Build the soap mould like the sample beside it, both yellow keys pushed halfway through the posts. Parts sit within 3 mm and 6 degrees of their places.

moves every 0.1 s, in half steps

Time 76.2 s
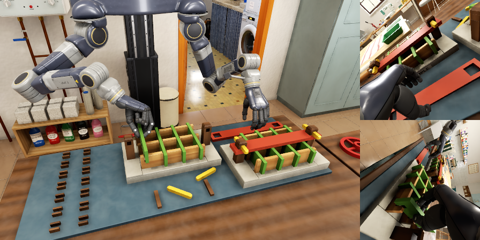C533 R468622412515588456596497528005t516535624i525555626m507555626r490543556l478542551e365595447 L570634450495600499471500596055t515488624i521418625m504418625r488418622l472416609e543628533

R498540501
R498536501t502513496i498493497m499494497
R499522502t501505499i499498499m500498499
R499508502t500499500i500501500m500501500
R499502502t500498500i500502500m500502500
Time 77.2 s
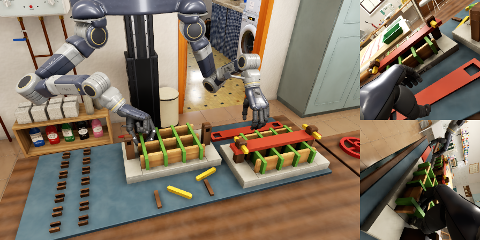C533 R468629412516588456596497528019t515529625i524564626m507563626r490541559l478540554e365599450 L570634450495600499471500596055t515488624i521418625m504418625r488418622l472416609e543628533

Rl500499503 L499504502
Rt500501500r500500504l500500503 L501522502
Rr500500502l500500502 L501538502e471510508
Rr500500502 L499538502e471510508
Rr500500502l501500501 L499530504t500495500i500505500m500505500r500505500l500505500
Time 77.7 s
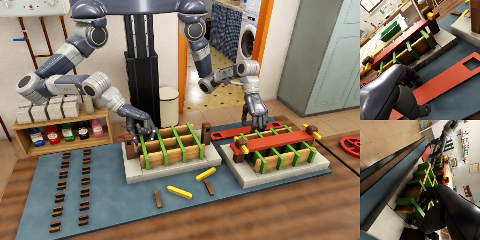C533 R468629412516588456596497528019t515530625i524564626m507564626r490541565l478539558e365599451 L570641450495600499471500596055t515488624i521418625m504418625r488418622l472416609e538630534

Rl501500501 L499518502
Rr500499501 L499508502t500495500i500505500m500505500r500505500l500504500
Lt500496500i500505500m500504500r500505500l500505500
Lt500496500i500505500m500504500r500505500
L499500502i500505500r500505500l500505500
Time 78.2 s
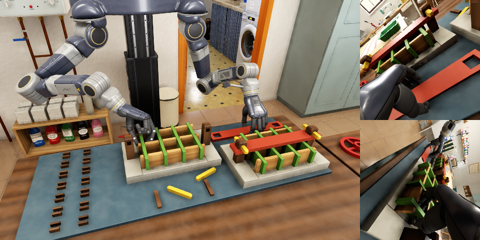C533 R468629412516588456596497528019t515530625i524564626m507564626r490540566l479539559e365599451 L570643450495600498471500596043t515482624i521426626m504424625r488426622l472424609e535631534

Lt500501500i500499500m500505500r500501500l500505500
L499498504i500499500r500499500l500505500
Lm500504500l500505500
L499498502t500497500i500502500m499500500r500501500l500501500
Lt501486498i500508499m500502499r500502499
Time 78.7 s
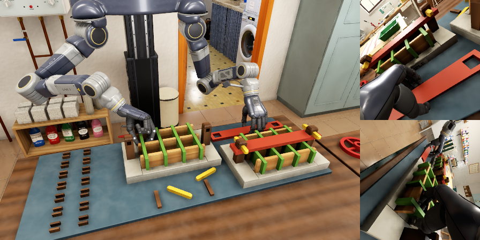C533 R468629412516588456596497528019t515530625i524564626m507564626r490540566l479539559e365599451 L570643450495600499471500596042t515483624i521426626m504426625r488426622l472430609e536631534

Lt502475494i500513497m500505498r500503499
Lt502471492i500515496m501508498r500504499
R499494502 L499494502
R499482502 L499482502t501472493i499517496m500510498l500501500
R498464501 L498464501
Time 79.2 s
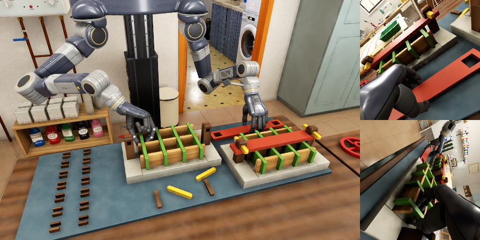C533 R468626412516588456596497528019t515530625i524564626m507564626r490540566l479539559e365599450 L570640450495600499471500596039t516480624i521427625m504427625r487427621l472430609e537630534

R496440499500502500500 L496444501t501472492
R489422495502508501500e496458472 L490426497
R473412484502518499500e488450478 L478412490
R458416473504528499500 L461408483
R447436466506534500500 L443416475
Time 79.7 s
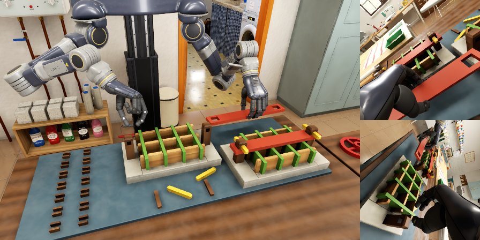C533 R461605407509590456599496512019t515530625i524564626m507564626r490540566l479539559e363588445 L564619447495600499471500596038t516480624i521427625m504427625r487427621l472431609e555622529

R444458463506536500500 L428430469e556456441
R443478461504538499500 L419446462e544458434
R443488461504538499500 L412460458e530464423
R442496463507538498500 L408474457e515470417
R442498463507538498500 L406482457e503474416
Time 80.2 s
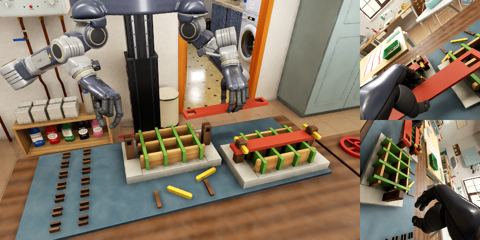C533 R445601396495592462597495476019t515530625i524564626m507564626r490540566l479539559e357584449 L540607435495600499471500596038t516480624i521427625m504427625r487427621l472431609e565612509

R443500461504538499500 L406490457e491476414
R443500461504538499500 L404494456e482478416
R442500463506538500500 L404498456e472478417
R444500463506538500500 L404500456e465478419
R445500461506538500500 L406502457e457478423
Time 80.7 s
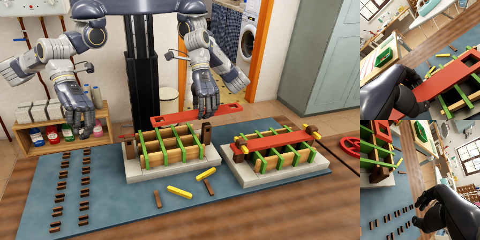C533 R428601385483594471582497442019t515530625i524564626m507564626r490540566l479539559e354582452 L513606422495600499471499596038t516480624i521427625m504427625r487427621l472431609e559605486

R445500461504538499500 L406502457t500472492m501509497e454478429
R444502463504536499500 L410506458
R449504467504532499500 L419512464
R462504474504526501500 L441516475
R475504485502518501500 L465518486
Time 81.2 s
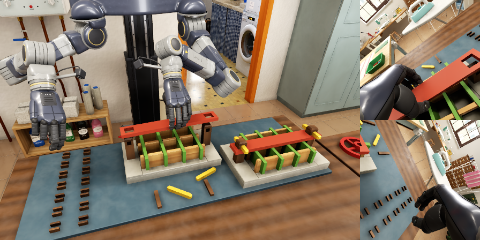C533 R414603376477596482561500421019t515530625i524564626m507564626r490540566l479539559e354581452 L492610412495600499471499596038t515480624i521427625m504427625r487427621l472431609e546600470

R491502495500508500500 L487510494
hold
R501498502499500502500
hold
hold
hold
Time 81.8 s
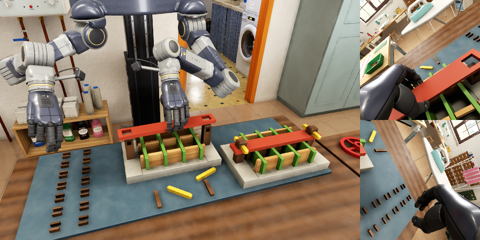C533 R414603375476596483559500419019t515530625i524564626m507564626r490540566l479539559e354581451 L491611411495600499471500596038t515480624i521427625m504427625r487427621l472431609e544601470

R505498504e499492498
L503498503
hold
hold
L503506505500504500500
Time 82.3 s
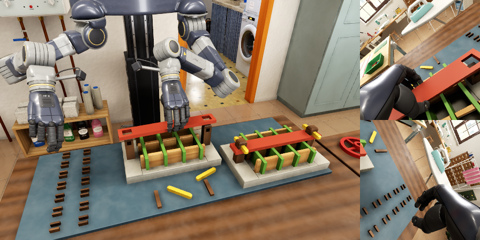C533 R414603375476596483559500419019t515530625i524564626m507564626r490540566l479539559e353580451 L491611411495600499471500596038t515480624i521427625m504427625r487427621l472431609e545601470

L505512505500508500500t499472492
L505516505
L503518505
L501518502
L501520502e505506510
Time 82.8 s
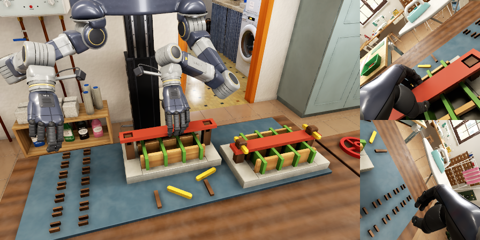C533 R414603375476596483559500419019t515530625i524564626m507564626r490540566l479539559e353580451 L492616412495600499474500597038t515480624i521427625m504427625r487427621l472431609e546604473

L501524502e507510512
L501524502e503512511
L501524502
L501522502t500479495i500512498m500507498r500503500
L501514502t500493499i500504500m500502500r500501500
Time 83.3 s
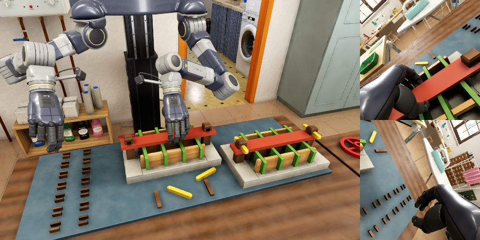C533 R414603375476596483559500419019t515530625i524564626m507564626r490540566l479539559e353580451 L492623412495600499474499597039t515481624i521427626m504427625r487427622l472431609e546607476

L501506502t500501500i500499500m500499500r500499500l500499500
Lt500502500i500498500m500498500r500498500l500497500
Lt500503500i500497500m500497500r500496500l500496500
Lt500503500i500496500m500496500r500495500l500495500
Lt500505500i500495500m500495500r500495500l500489500
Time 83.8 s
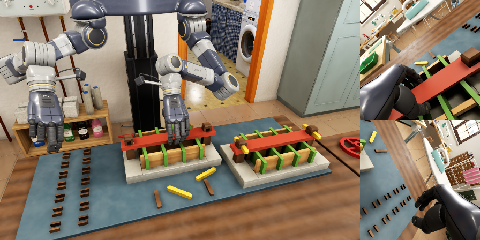C533 R414603375476596483559500419019t515530625i524564626m507564626r490540566l479539559e353580451 L492623412495600499474499597048t515485624i521422626m504422625r487422622l472425609e546608477

Lt500503500
hold
Rt499497501i500504501m499498498
Rt499486502i498517502m499488488
Rt499471501i496530501m499481471
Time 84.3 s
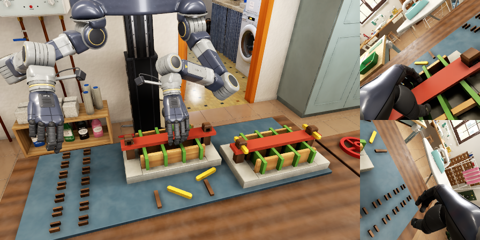C533 R414603375476596483559500419029t515521626i523576628m506554617r490540566l479539559e353580451 L492623412495600499474499597053t515487624i521420626m504420625r487420622l472417609e546608477

Rt500465498i493533497m500483462
Rt501472497i495524496m501495467 Lt500499500
Ri496512497m501499482
Rm500499493
Rm500500496
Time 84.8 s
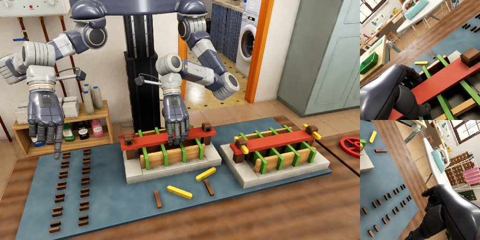C533 R414603375476596483559500419071t515488623i516605624m506543577r490540566l479539559e353580451 L492623412495600499474499597052t515486624i521420626m504420625r487420622l472417609e546608477

R501496504t500502501i500498501
R501476504t500510501i500490501m500501498 L501488502
R501450502t500511501i500488501 L503474503
R501422502t500513501i500487500 L519468506501504498500
R503402503i500488500e505440476 L539468509500510494500
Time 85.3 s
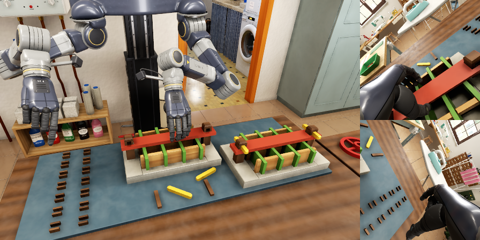C533 R414590375476596482559500419049t515502627i516589625m506544575r490540566l479539559e354574449 L495618412496600500477500597052t515486624i521420626m504420625r487420622l472417609e547606475

R503390503i500488500e510432474 L563468512499516489500
R503388503t499503498i499488500e516430473 L585468514498522485500
R509400505t499508499i499488500 L598468515499524483500
R515418504t500510500i500488500 L601470517499524483500e560484551
R536454506t500511500i500489500 L602472515499526483500e557484554
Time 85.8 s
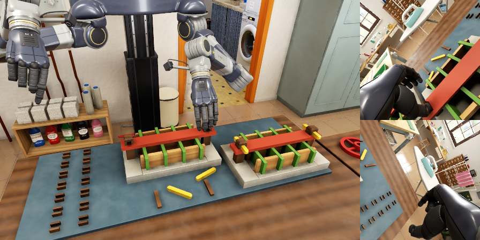C533 R416565376476595482559500419029t515512625i515570626m506544574r490540566l479539559e357557443 L520610415511599497498503600052t515486624i521420626m504420625r487420622l472417609e562602486

R559490506t500510500i500494500 L600472514497526480500e551484556
R581518509t500510500i500496500e537490467 L599474516497524480500e544486558
R595536510t500511500e544496463 L601474517499524481500e540486557
R601542512t500501499i500496499e553502459 L603476517499526481500e535486558
R601542510t501506499i501492498m500500498r500501499l500500499e560506459 L601476517499526483500e530486556
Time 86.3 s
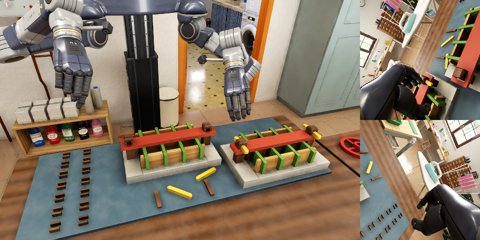C533 R441572378476595483559501419014t515524624i515563625m506544574r490540566l479539559e369554433 L548603419527596491523503597052t515486624i521420626m504420625r487420622l472417609e574598502

R601542510t501504500i499500500m501500500r500501500l500500501e565506460 L599476516499526483500e522486552
R601544512t500506499i500497499m500500499l500499500e569506462 L596478515497524482500e518486545
R601544512t500510497i501492497m500500497r500500497l500500498e574508465 L577486514498520485500
R599544510t500500501i500503501m500500501r500499500l501500500e580508469 L555492510499514487500
R599542510m500500502l500500501e582508474 L530496504500508494500
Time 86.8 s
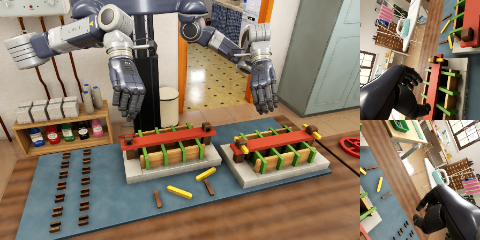C533 R469584380475595483559501419005t515532624i516560625m507543573r490540565l479539559e389555423 L570599422537591484540500591052t515486624i521420626m504420625r487420622l472417609e578595514

R599542512t500496502i499507502r500500502e585510479 L510498503
R599542512e588516484
R599542512e588518490
R599544512e590518497
R599544510e593512504
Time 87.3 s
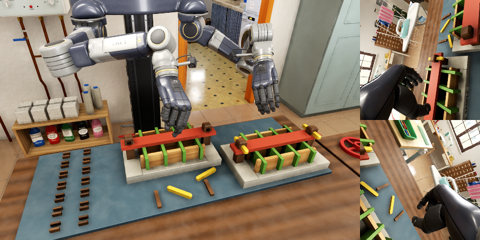C533 R498597383475595483559501419009t515529625i515564625m506544574r490540566l478539560e414559419 L571599422537592483541500591052t515486624i521420626m504420625r487420622l472417609e578595514

R595546510
R588548511
R564566508
R536586504
R514598502e516544509
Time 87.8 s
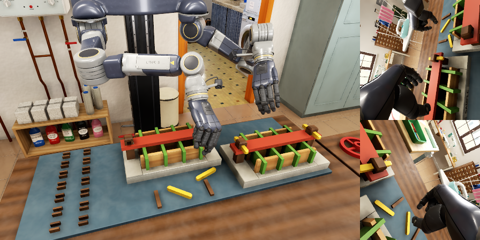C533 R516616385475595483559501419009t515529625i515564625m506544574r490540566l478539560e434567423 L571599422537592483541500591052t515486624i521420626m504420625r487420622l472417609e578595514

R502600501
R496584501
R497562503
R498532501
R498510501
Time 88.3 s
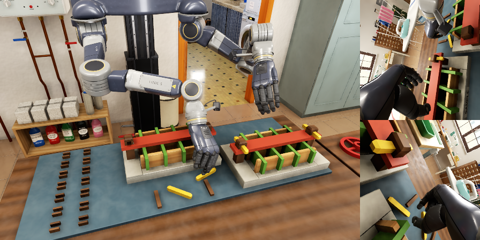C533 R516634385476595483559500419009t515529625i515564625m506544574r490540566l478539560e435576425 L571599422537592483541500591052t515486624i521420626m504420625r487420622l472417609e578595514

hold
hold
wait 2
R495498503 L493498502
R494498500
R494498500
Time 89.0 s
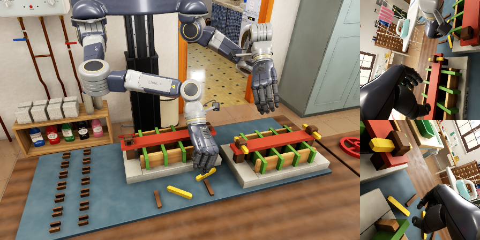C533 R516634384476595483559500419009t515529625i515564625m506544574r490540566l478539560e434576425 L570598422537592483541500591052t515486624i521420626m504420625r487420622l472417609e578595514

hold
hold
R497516503504506495500 L498498501
R495532505507510490500
R495538505504508493500e496520505
R495534503501504496500t500506500i500496500e505512504
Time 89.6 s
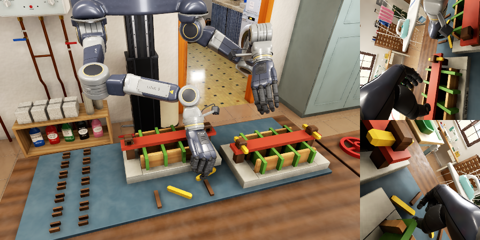C533 R515639385479597487555500416009t515529625i515564625m506544574r490540566l478539560e433580425 L570598422537592483541500591052t515486624i521420626m504420625r487420622l472417609e578595514

R497524503i500495500 L498498501
R498510501t500506500i501495500
Rt500506500i501494500
R498500501t500502499i500498499
R498500501t501507497i501493497m500500499r500500499l501500499
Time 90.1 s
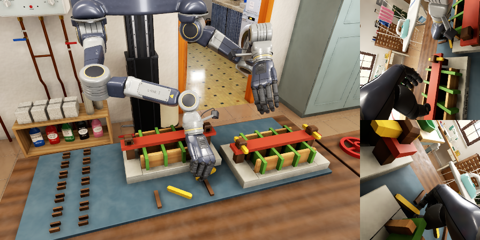C533 R515643385480597487554500416001t515535625i516559626m506544574r490540566l478539560e433581426 L570598422537592483541500591052t515486624i521420626m504420625r487420622l472417609e578595514

R498498501t501512495i502488495m500500497r500500497l501500497
Rt501516494i502486495
Rt501510497i501491497m500500497r500500497l501500497
Rt501506499i501495499m500500497r500500497
Rm500500497r500500497l500500498
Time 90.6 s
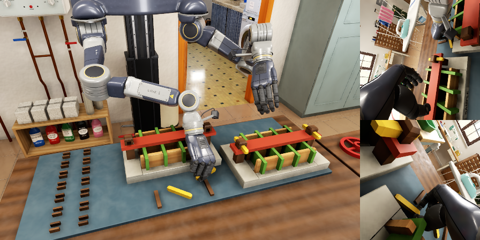C533 R515643385480597487554500416000t515536624i516558625m507544570r490540562l479539556e433581426 L570598422537592483541500591052t515486624i521420626m504420625r487420622l472417609e578595514

R498496501i501494498m500500497r500500497l500500498
R498484501t501506498m500500497r500501498l500501498
R498468501
R494446500500498500500
R487428501500492500500m500500499r499501499l500501499
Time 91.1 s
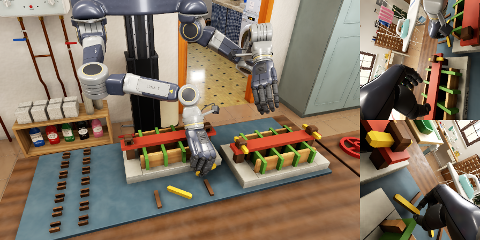C533 R515636385480597487555500417001t515536624i516558625m507544566r491541559l479540553e432578425 L570598422537592483541500591052t515486624i521420626m504420625r487420622l472417609e578595514

R471418498500482500500e456462481
R457418496500472500500e435462479
R447436495500466500500t501507498i501493498m500500499e423476484
R445458495500464500500t501509497i501492497m500500498r500501499e421492492
R446474493500462500500t501510497i501490497l500501499e426500497
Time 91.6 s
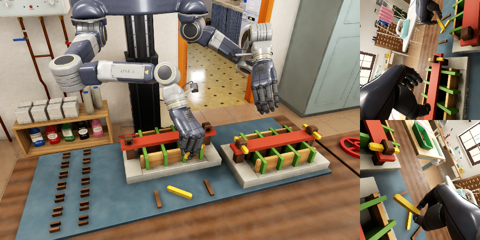C533 R504618384484597481575500434001t515536624i516558625m507544565r490542558l479541552e414571420 L570598422537592483541500591052t515486624i521420626m504420625r487420622l472417609e578595514

R445484495502462501500t501508498i501492498m500501498r500501498e429504502
R443490494502462501500t501506498i501494498m500500499r500501499e429506507
R443496494500462500500m500500501e435510510
R444500492500462500500r500500501l500499501e440514514
R444502492500462500500e446514516
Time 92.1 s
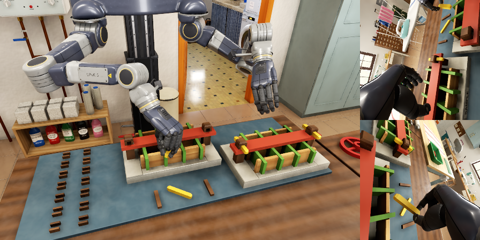C533 R490615381492597477594500465001t515536624i516558625m507545564r490543557l478542552e395573423 L570598422537592483541500591052t515486624i521420626m504420625r487420622l472417609e578595514

R445502495500462500500
R445502495500462500500
R446504493500462500500
R446504493500462500500
R446504493499462502500
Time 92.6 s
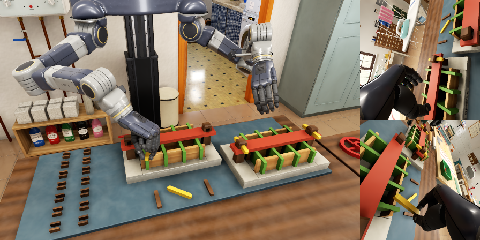C533 R475616379501597476600499501001t515536624i516559625m507545565r490543558l478541552e383578427 L570598422537592483541500591052t515486624i521420626m504420625r487420622l472417609e578595514

R448506493499464502500
R460508495500472500500
R471508498500480500500
R484504499
hold
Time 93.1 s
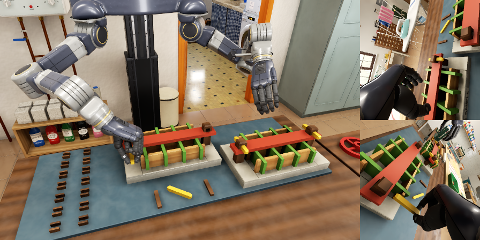C533 R466618377506597476597500523001t515536624i516559625m507545565r490543558l478541552e381581429 L570598422537592483541500591052t515486624i521420626m504420625r487420622l472417609e578595514

hold
hold
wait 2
R501500504
Re501492496
hold
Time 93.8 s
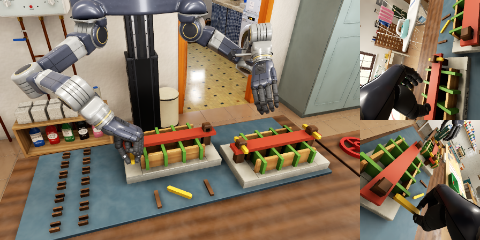C533 R466618378506597476597500523001t515536624i516559625m507545565r490543558l478541552e381581429 L570598422537592483541500591052t515486624i521420626m504420625r487420622l472417609e578595514

hold
hold
R495502511501498496500
R490504522502496494500
R487502523
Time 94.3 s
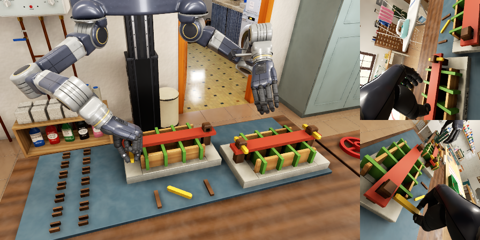C533 R465619380508597477597498525001t515536624i516559625m507545565r490543558l478541552e379582431 L570598422537592483541500591052t515486624i521420626m504420625r487420622l472417609e578595514

R490500522501498498500
R492500521
R494500519
R493500523
R490500528
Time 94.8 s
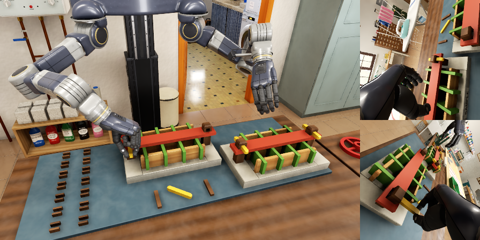C533 R463619386509597477597497525001t515536624i516559625m507545565r490543558l478541552e375584434 L570598422537592483541500591052t515486624i521420626m504420625r487420622l472417609e578595514

R489498532
R490498535e482502513
R491500533e482500513
R490500528t501505499i501495499
R494498519t500502500i500498500
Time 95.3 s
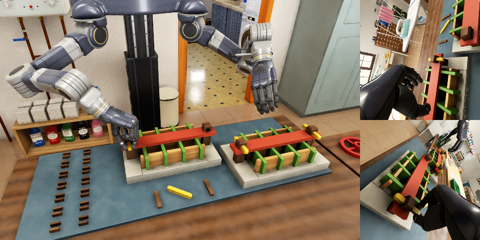C533 R461619394509597477597497525001t516536624i516559625m507545565r490543558l478541552e370585438 L570598422537592483541500591052t515486624i521420626m504420625r487420622l472417609e578595514

R497498510t500499500i500501500
Rt500498500i500502500
Rt500497499i500503499
Rt500497500i499503500
Rt500496500m500500502r500500502l500500502
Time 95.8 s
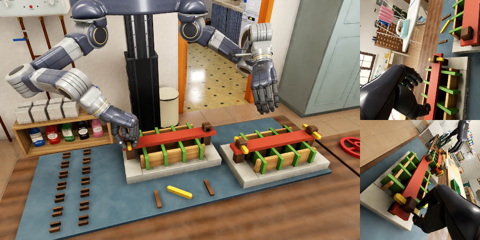C533 R461619395509597477597497525007t515532624i515563625m507545565r490542558l478541553e369586438 L570598422537592483541500591052t515486624i521420626m504420625r487420622l472417609e578595514

Rm500499505r500498504l501498503
Ri500501500m500500504r500500504l500499503 Lt500503501i500496501m500505498r500501500
Rm499501504r500501503 Lt500511501i498488501m500518489r501512496l501507500
Rm499501503r500500502l500500502 Lt500519500i496481499m501531471r502534478l504527493
Rr500500502 Lt500521498i495481497m502529459r502536458l507542472
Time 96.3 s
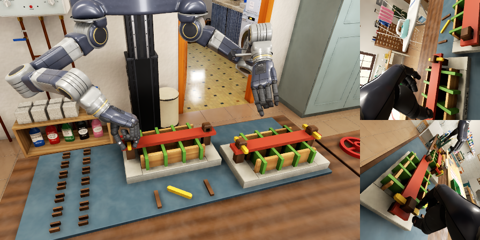C533 R461619395509597477597497525010t515530624i515564626m506545571r490542563l478540557e369585438 L570598422537592483541500591062t515502625i518403626m505447603r490447607l475438605e578595514

Rm500500502l501500502 Lm501514466r500522455l505532457
Rr500500502 Lt500507498m501505481r500505472l502514464
Rr500499501l501500502 Lm501501492r500501488
Rm500499501r500499501 Lr501500495
Li500499500r501500498l501500498
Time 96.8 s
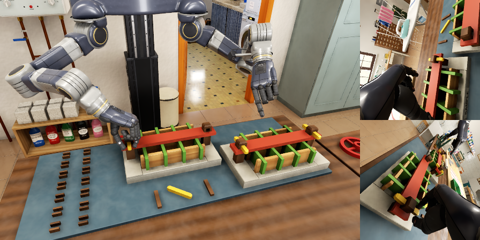C533 R461619395509597477597497525009t515530624i515564626m506544573r490541565l479539559e369585438 L570598422537592483541500591072t515512623i515394624m506456575r490460567l479462563e578595514

Rm500499501r500499501 Lr501500498l501500498
Rm500500501 Lr500500499l501500498
R499494502m500500501 L493498496t500488502i499512502l500499497
R499480502 L479498486t500483502l500499498
R491470502 L461504470t500485501i500512501
R472468502 L441514452t500490500i500511500
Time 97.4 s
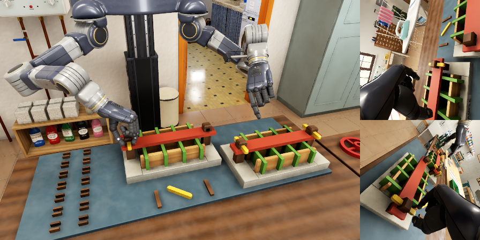C533 R460615395509597477597497525009t515530624i515564626m506544574r490540566l479540559e369584438 L564599416537592484541500591048t515495625i515409626m506456575r490460566l479461560e578594510

R449470504 L426522439t500490500i500510500
R424472505e457492533 L421528436t500487500i500510500
R407474507e451492542 L421530436i500511500
R400474507e451496548 L421530436t500491500i500511500
R400476507e457498548 L421530436498500499500t500492500i500512500
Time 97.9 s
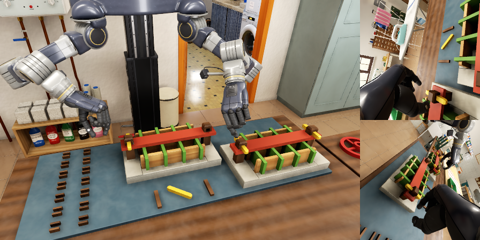C533 R436607396509597477597497525009t515530624i515564626m506544574r490540566l479540559e357582448 L542608398537592484541500591024t515480625i515426626m506456574r490460566l479461560e571594491

R400480507e462496547 L423534436t500491500i500507500
R402480507e467494543 L424534437498500499500t500496500i500506500
R405482506e472494540 L424536437t500499499i500503499
R415486505e478494533 L424538437t501494498i501509498m500500499r500500499l500500499
R436492505e485494525 L426542439t500498500i500501500m499500500r500501500l501500500
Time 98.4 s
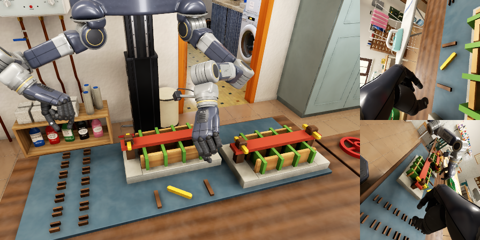C533 R411603397509597477597497525009t515530624i515564626m506544574r490540566l479540559e348581460 L521618379537591484541499591010t515472624i516437625m506456574r490460565l479461559e558593474

R459496505 L429546442r500500501l501500500
R482498503 L437552444r500500501l500500501
L449554454
L467550472m501500500e464502481
L485538487
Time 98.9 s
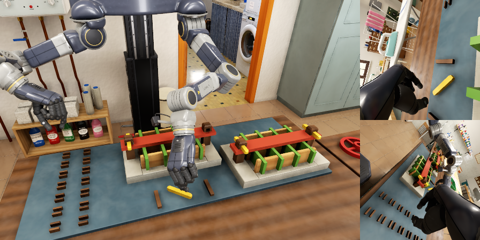C533 R407603397509597477597497525009t515530624i515564626m506544574r490540566l479540559e347581462 L506633367538591484541499591012t515473625i515435626m506456574r490460566l479461560e543592463

Ll500500499
L501502504
hold
L501500502
hold
